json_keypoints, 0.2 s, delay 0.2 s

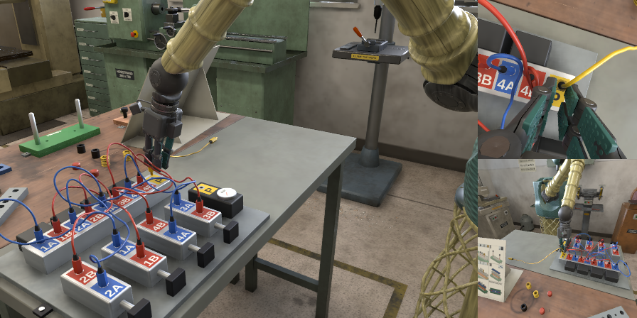R 607 -690 111, 10 -24 -96, -95 -31 -2, 14. Camera 1036 171 548, -57 -71 -42, -77 63 -1
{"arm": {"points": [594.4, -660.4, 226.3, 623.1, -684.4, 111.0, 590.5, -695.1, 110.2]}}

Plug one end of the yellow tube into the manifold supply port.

{"arm": {"points": [595.0, -658.7, 218.7, 620.3, -683.8, 103.3, 594.4, -692.3, 102.7]}}
